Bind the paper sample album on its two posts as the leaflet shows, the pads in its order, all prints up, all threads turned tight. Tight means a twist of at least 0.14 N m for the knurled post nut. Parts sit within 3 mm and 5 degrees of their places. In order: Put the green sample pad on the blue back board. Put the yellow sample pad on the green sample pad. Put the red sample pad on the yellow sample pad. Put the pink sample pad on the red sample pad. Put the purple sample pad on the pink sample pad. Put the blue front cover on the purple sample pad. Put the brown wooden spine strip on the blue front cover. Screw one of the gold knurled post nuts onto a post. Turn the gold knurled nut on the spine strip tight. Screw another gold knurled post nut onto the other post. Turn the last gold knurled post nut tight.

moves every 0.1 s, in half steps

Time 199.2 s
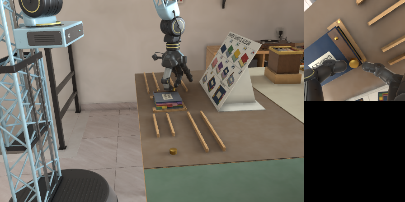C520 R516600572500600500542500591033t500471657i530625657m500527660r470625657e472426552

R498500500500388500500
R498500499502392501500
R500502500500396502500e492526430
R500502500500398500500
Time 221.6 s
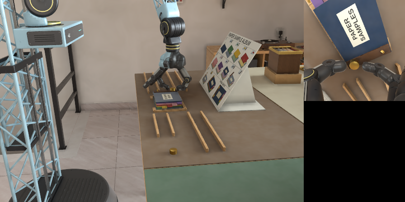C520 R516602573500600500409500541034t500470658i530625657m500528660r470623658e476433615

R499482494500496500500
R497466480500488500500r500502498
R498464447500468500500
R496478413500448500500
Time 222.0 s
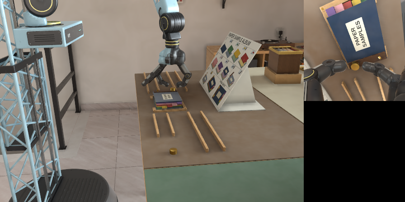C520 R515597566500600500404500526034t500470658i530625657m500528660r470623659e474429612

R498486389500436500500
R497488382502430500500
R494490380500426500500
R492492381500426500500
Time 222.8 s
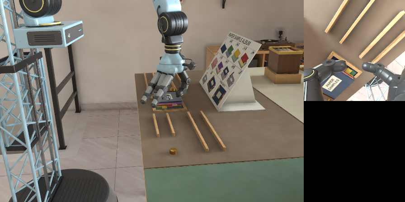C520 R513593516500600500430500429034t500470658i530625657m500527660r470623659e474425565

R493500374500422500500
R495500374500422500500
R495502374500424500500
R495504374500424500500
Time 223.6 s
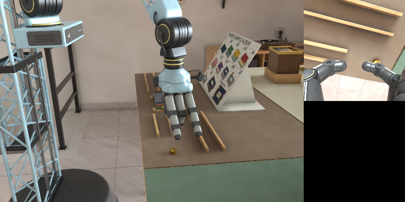C520 R510595464500600500533500406034t500470658i530625657m500527660r470623659e462435520

R495514384500430498500
R496516396500438498500
R496524429500456498500
R498530464500478498500
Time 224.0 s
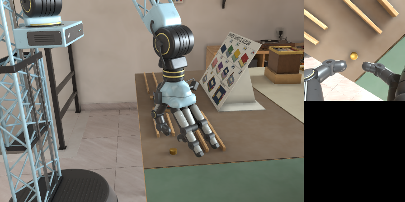C520 R509599445500600501567501426034t500470658i530625657m500527660r470623659e455445504

R500524490498492500500
hold
R500500502
R499500502
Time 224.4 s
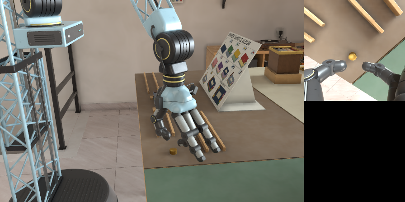C520 R509602444500600500568500427034t500470658i530625657m500527660r470623659e456447502

hold
hold
hold
R500498502
hold
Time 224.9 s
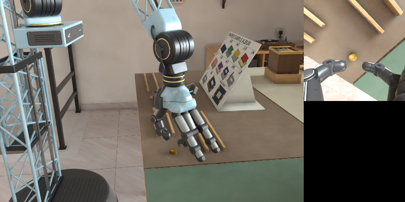C520 R509602445500600500568500427034t500470658i530625657m500527660r470623659e456447503

hold
hold
R499516502
R497532505
R497540505
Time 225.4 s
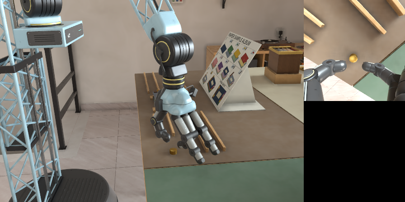C520 R509605445500600500568500427034t500470658i530625657m500527660r470623659e457449502

R499534502
R499528502
R500522502
R500514502
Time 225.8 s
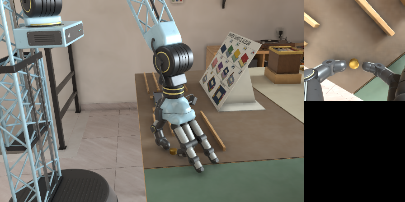C520 R508611446499600500568500427034t500470658i530625657m500527660r470623659e458453501

R500504500
hold
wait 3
Rt500503500m500497500r500502498
Rt500505500m500496500
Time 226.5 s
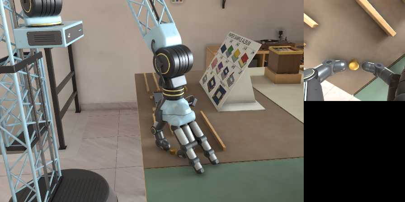C520 R508611446500600500568500427032t500471658i530625657m500526660r470622659e458454501

Rm500496500
Rt500504500m500496500
Rm500496500
Rt500503500m500496500
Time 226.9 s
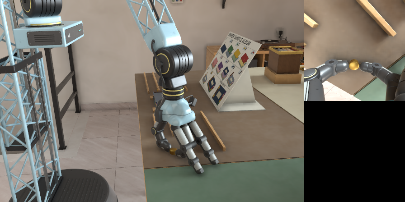C520 R508611446500600500568500427023t500475658i530625657m500521660r470622660e458454501

Rt500503500m500496500
Rt500504500m500496500
Rt500499500m500500501
Rt500505497i500498502m500491495r500501499
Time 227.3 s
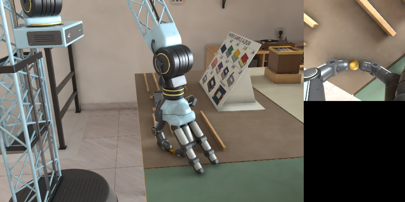C520 R508611446500600500568500427019t500477658i530625657m500519660r470622660e458454501

Rt500511494i500494505m500481489r500497502
Rt500516491i500491508m500475484r500494505
Ri500492507r500492506
Rt500516492i500492506m500475486r500492506
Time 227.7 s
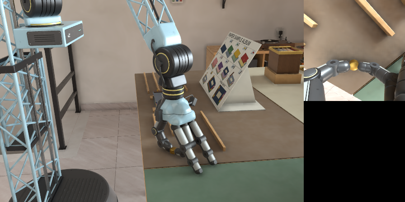C520 R509611445500600499568499427015t500479656i530618663m500517658r470616665e458453501

Ri500491506r500493505
Ri500493505m500475485r500494504
Ri500495503
hold
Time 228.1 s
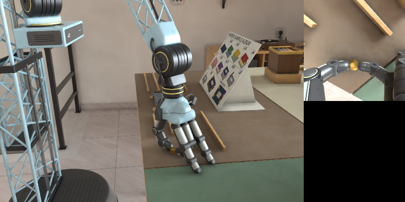C520 R509610445501600498568497427015t500479657i530610668m500517659r470610669e458452501

R497500505505500503500
R497486505
R497468503
R499452502i500502499r500502499
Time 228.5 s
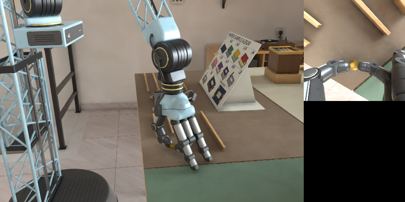C520 R508606446501600499568499427015t500479657i530603673m500517659r470604673e457450502

R498444517502484501500
R495450548502456501500
R492464580500428502500
R490478603500406502500
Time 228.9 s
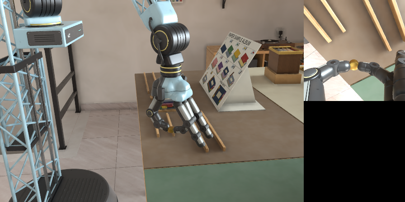C520 R507597457500600499590499456015t500479657i530607671m500517659r470608671e453440505

R488486616500396502500
R487490618502392501500
R489492618502392501500
R489492618502392501500e480468509
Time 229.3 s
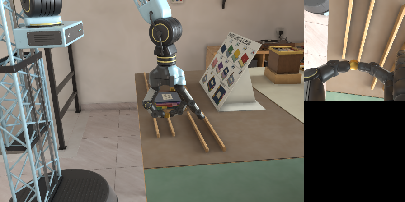C520 R505595481500600500595500531015t500479657i530608671m500517659r470608670e448430509

R489494618502394500500e484472510
R489494618502394500500e489476513
R487496618500394502500e496482517
R489496618500392500500e500484518
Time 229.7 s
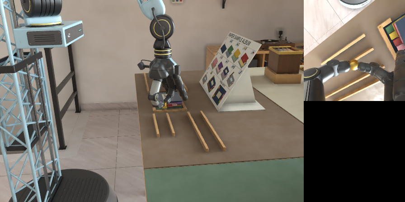C520 R503594505500600499546501589015t500479657i530608671m500517659r470608670e446425512

R487500618502392500500
R487500618502394501500
R489502618500394502500
R491502617500394500500
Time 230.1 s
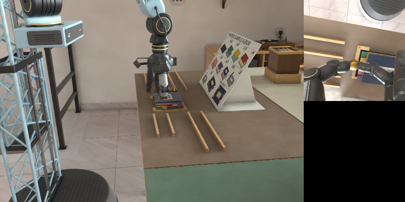C520 R501594530500600499471501596015t500479657i530608671m500517659r470608670e449422518

R489504618502394500500
R487504616502394501500
R487506618502394501500
R489508618502394500500
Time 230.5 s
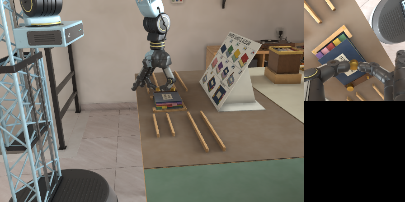C520 R499595554500600500412500548015t500479657i530608671m500517659r470608670e454423523

R490508613502396500500e535520525
R489508608502404500500e534522523
R492508586502420500500e530520522
R492506563502442500500e523516517
